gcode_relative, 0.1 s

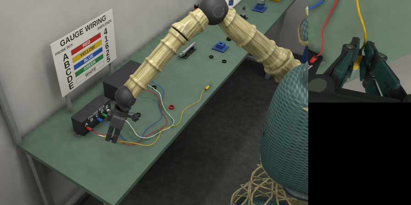R 839 116 118, 29 11 -95, -11 99 8, 12. Base. Camera 454 1111 1226, 15 -74 -65, -98 -19 0

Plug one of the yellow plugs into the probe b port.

G91 G1 X10.6 Y-19.2 Z-4.2 A0.6 B1.9 C-5.4 S0.3
